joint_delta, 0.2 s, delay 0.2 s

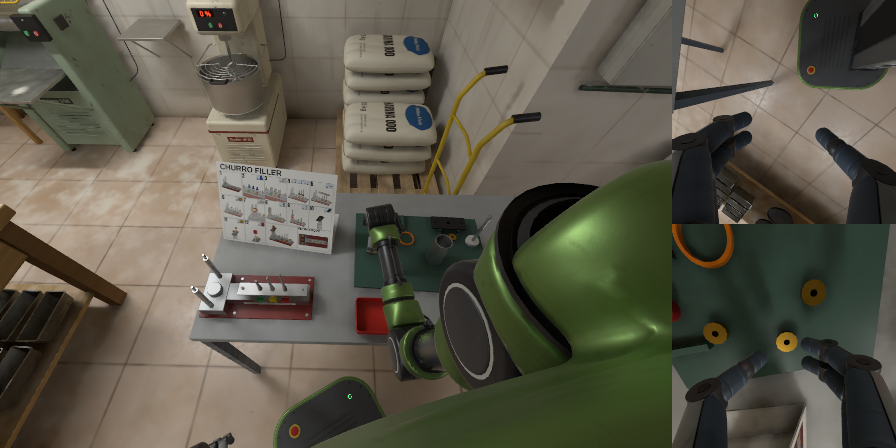R joints 21 1 96 -10 -62 -163, 494 -395 885, -4 3 -100, -81 59 5, 37, tips 0 -27 146, 12 27 147, -12 26 147. L joints -5 -51 133 0 -106 0, 139 216 894, 27 -2 -96, -96 7 -27, 70, tips 0 44 145, 12 -43 147, -12 -43 147. Torso joints 735. Base. Head -28 54. Camera 95 -35 1731, 51 -27 -81, -47 -88 0

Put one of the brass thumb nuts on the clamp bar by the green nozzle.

R500497483498519503501t500500500i500500500m500500500 L500500498500502500501t500500500i500500500m500500500 B500500500
